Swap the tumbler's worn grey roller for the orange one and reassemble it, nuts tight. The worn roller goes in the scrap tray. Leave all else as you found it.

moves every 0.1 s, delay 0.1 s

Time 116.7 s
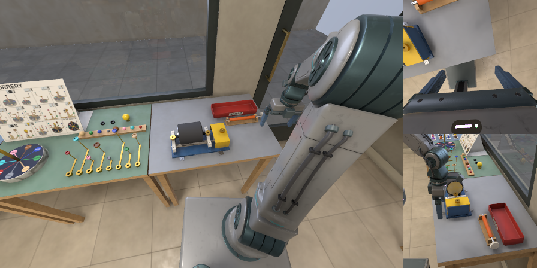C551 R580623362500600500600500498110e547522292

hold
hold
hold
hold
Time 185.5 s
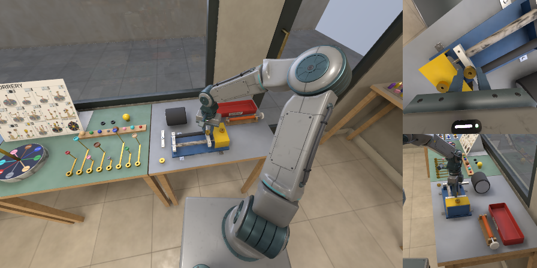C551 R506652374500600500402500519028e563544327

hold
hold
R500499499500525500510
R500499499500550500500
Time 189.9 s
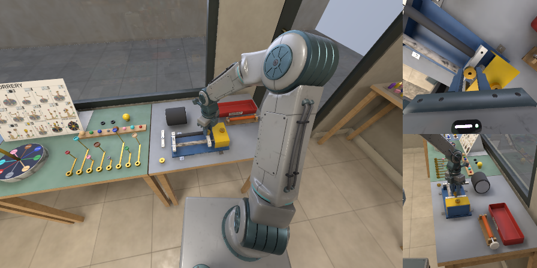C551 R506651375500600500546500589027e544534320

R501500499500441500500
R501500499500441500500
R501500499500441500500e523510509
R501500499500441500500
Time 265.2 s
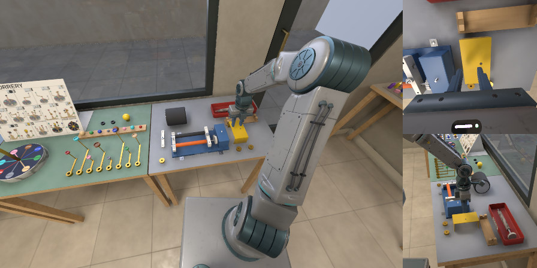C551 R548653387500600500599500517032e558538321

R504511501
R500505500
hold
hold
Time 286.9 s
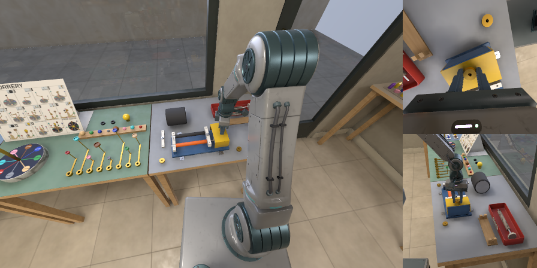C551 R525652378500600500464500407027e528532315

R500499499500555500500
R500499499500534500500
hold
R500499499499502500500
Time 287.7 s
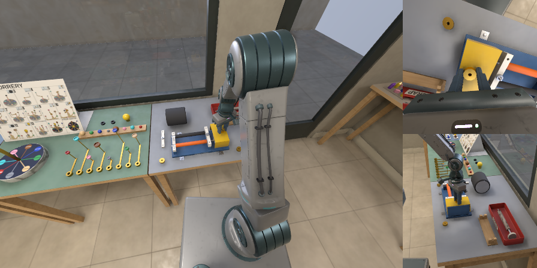C551 R525653378500600500417500444027e524532315

R500499499500441500500
R500500501500440500500
R500500501500441500500
R500500500499441500500
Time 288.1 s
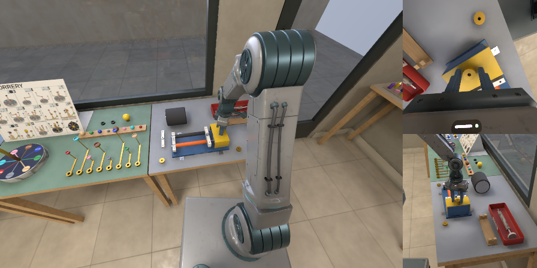C551 R525652378500600500492501400037e532531316

R500500500499441500500
R500500500500441501500
R500500500500441501500
R501500499500441500500
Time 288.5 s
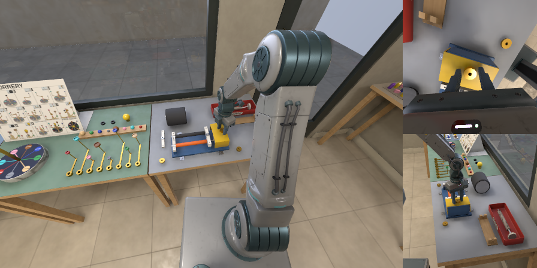C551 R525652378500600500572500431037e538532316

R500500500500441500500e519503502
R500500500500441500500
R501500500500441500500
R500500500500441500500
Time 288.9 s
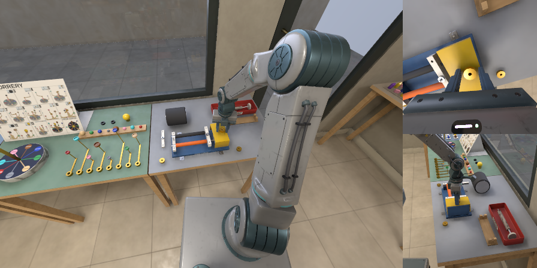C551 R525652378500600500599500513037e546533317

R499500500500441500500
R500500500500441500500
R500500500499441500500
R500500500499441500500e524508505
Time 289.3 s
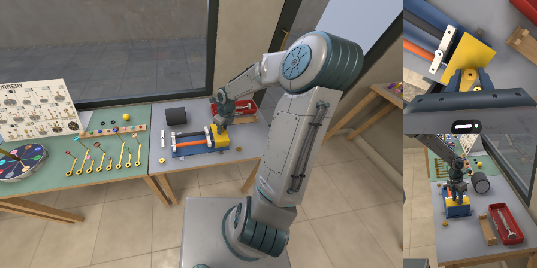C551 R525652378500600500552500586037e554535318

R500500500500441501500
R501500500500441501500
R500500500500441500500
R500500500500441500500
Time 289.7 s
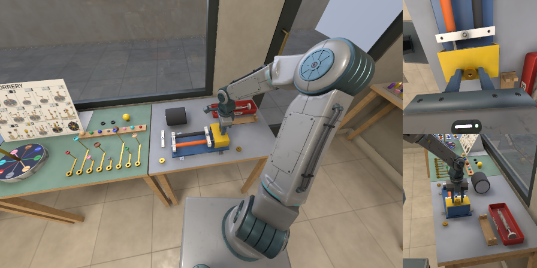C551 R525652378500600500465500594037e564539320

R500500500500441501500
R500500500500445501500
R500500500500465500500
hold
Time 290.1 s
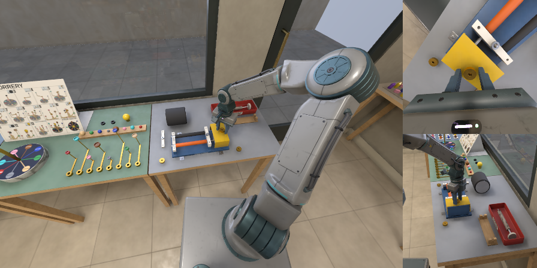C551 R525652378500600500408500538037e572544322

hold
hold
R500501500500525500463
R500500500500550500500e483490496
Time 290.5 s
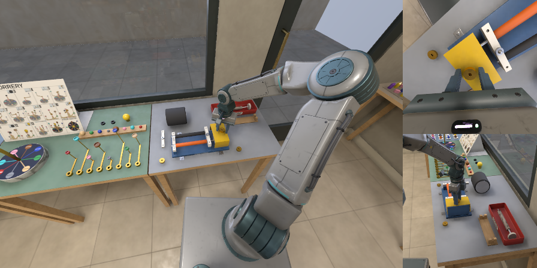C551 R525652378500600500408500538037e570543322

R500499500500559500500
R500499500500559500500
R500500500500559499500
R500500500500559499500
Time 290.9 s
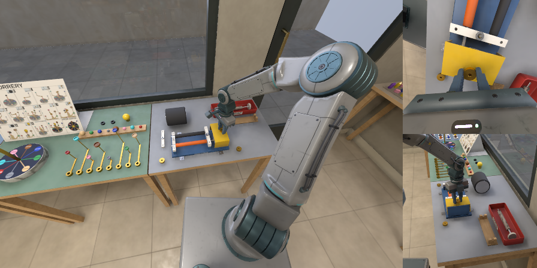C551 R525652378500600500471500596026e561538320

R500500499500559500500
R500500499500559500500
R500500499499559499500
R500500499499559499500e483495498
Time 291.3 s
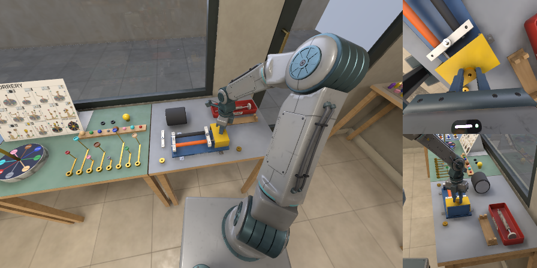C551 R525652378499600501556500583026e551534318

R500500499499560500500
R500500499499560500500
R500500499499559500500
R500500499499559500500
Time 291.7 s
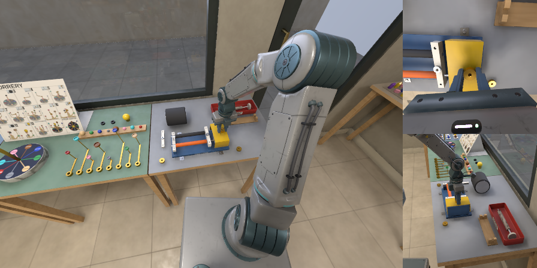C551 R525652378500600501600500507026e544532317

R500500499499559500500
R500500499499559500500
R500500499499559500500
R499500499499559500500
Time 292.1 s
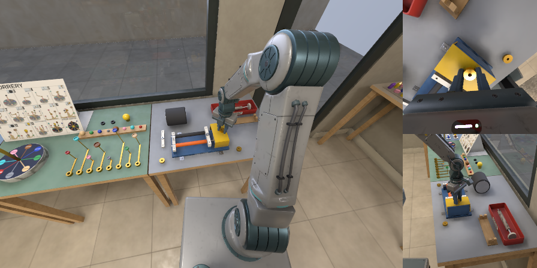C551 R525652378500600501568501427026e536532316

R499500499499559500500e487499499
R499500499499559500500
R499500499499559500500
R499500499499559500500
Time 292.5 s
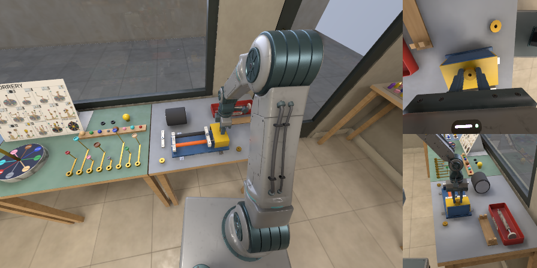C551 R525653378500600501485501401026e529532315

R499500499499559500500
R499499499499555500500
R500499499499534500500
R500499499499512500500
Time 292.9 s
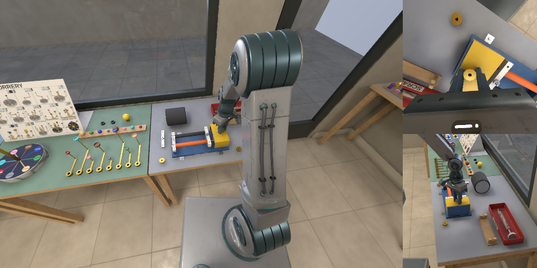C551 R525653378500600501418500443026e523532315

hold
hold
R499499499500475500511
R499499499500450500500
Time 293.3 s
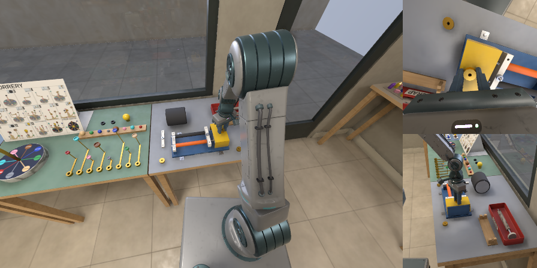C551 R525653378500600500417500443026e524532315

R500500500499441500500e520499502
R501500501499440500500
R501500500500440500500
R500500499500441501500
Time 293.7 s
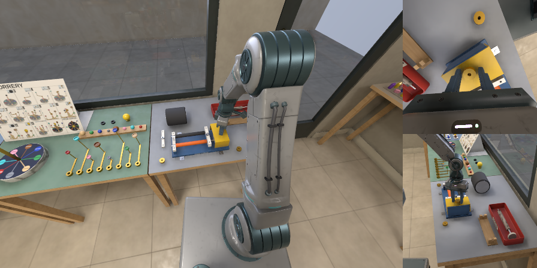C551 R525652378500600500491500400037e532531315

R500500500500441501500
R500500501500441500500
R500500500500441500500
R500500500500441500500
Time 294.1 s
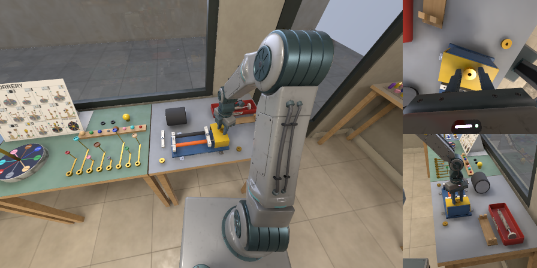C551 R525652378500600500572500431037e538532316

R501500500500441500500
R500500499500441500500
R500500500500441500500e520504503
R500500500500441500500
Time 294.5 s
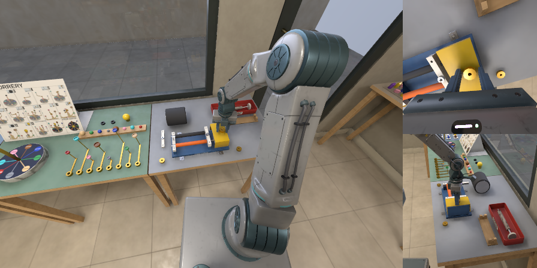C551 R525652378500600500599500513037e546533317

R500500500500441500500
R499500500500441500500
R500500500500441500500
R501500500500441500500
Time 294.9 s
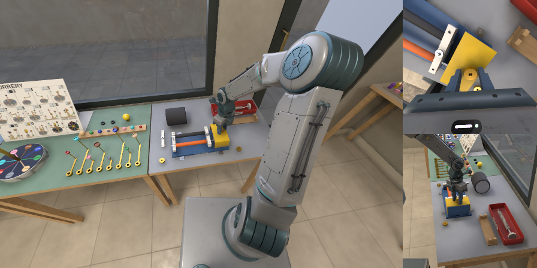C551 R525652378500600501551499586037e554535318

R500500500500441500500
R500500500499441500500e525511505
R500500500500441500500
R501500500500441501500
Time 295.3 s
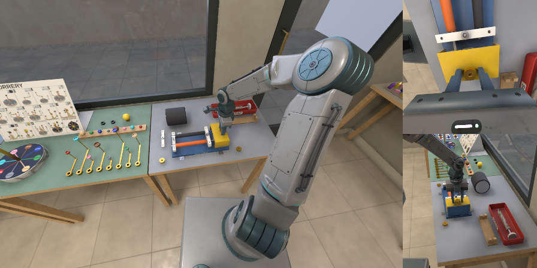C551 R525652378500600500465500594037e564539320

R500500500500441501500
R500501501500445500500
R500500500500466500500
R500500499500488500500
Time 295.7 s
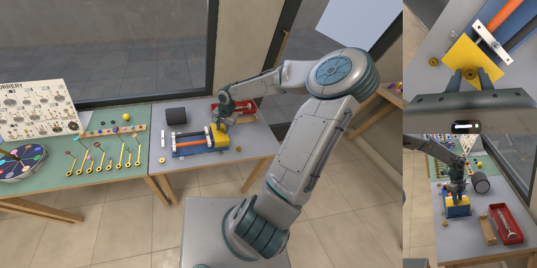C551 R525652378500600500408500538037e572544322

hold
hold
R500500500500525500463
R500500500500550500500
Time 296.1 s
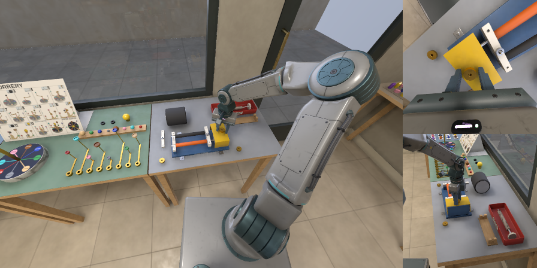C551 R525652378500600500408500538037e570543321

R499499500500559500500
R500499500500559500500e479489497
R500499500500559499500
R500499499499560499500
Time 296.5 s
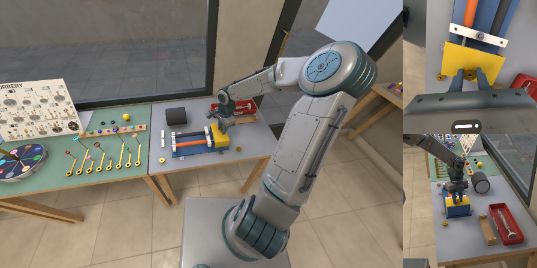C551 R525653378500600500470499595028e561538320

R500500499499560500500
R500500499499559500500
R500500499499559500500
R500500499499559500500
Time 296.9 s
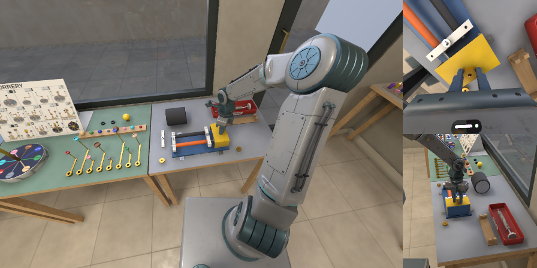C551 R525653378500600501556500583028e551534318

R500500499499559500500
R500500499499559500500e485497498
R500500499499559500500
R500500499499559500500
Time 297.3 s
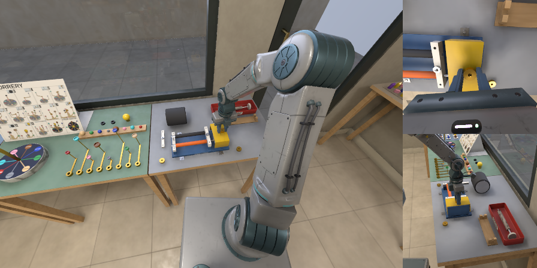C551 R525653378500600501600500508028e544533317

R500500499499559500500
R500500499499559500500
R499500499499559500500
R499500499499559500500
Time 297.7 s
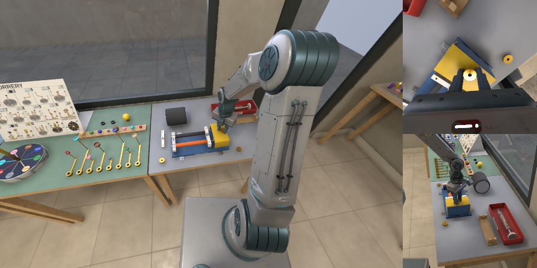C551 R525653378500600500568500427028e536532316

R499500499499559500500
R499500499499559499500e487500498
R499500499499559499500
R499500499500559500500
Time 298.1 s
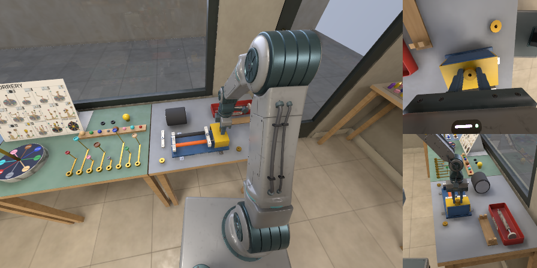C551 R525653378500600500486500401028e530532316

R499499499500560500500
R499499499500555500500
R499499499500534500500
R499499499500512500500
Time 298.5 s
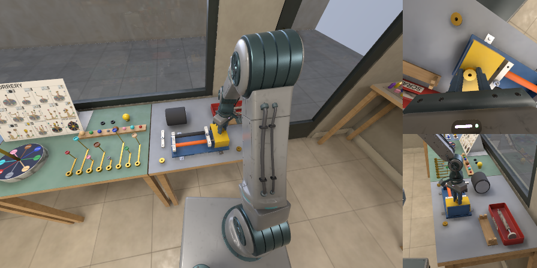C551 R525653378500600500418500443028e524532315

hold
hold
R499499500500475500510
R499499500500450500500
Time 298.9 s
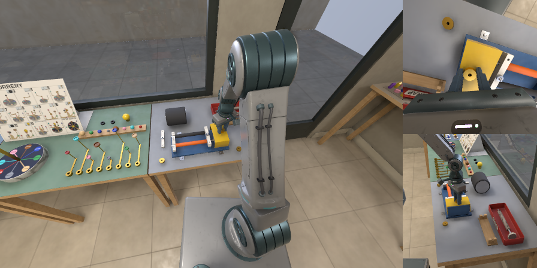C551 R525653378500600500417500444028e524532315

R500500499500441500500
R501500500500441500500
R500500500500441500500
R500500500500441500500
